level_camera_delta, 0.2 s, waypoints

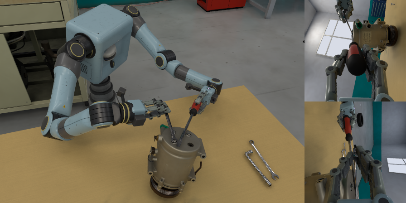R 50 582 630, 84 31 44, 33 -94 2, 5. L 183 665 740, -50 -22 -83, -15 97 -17, 30. Camera 824, 1 65 76, 100 -1 0

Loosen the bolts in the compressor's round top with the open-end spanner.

R501499501499501500515 L500500500501500500471
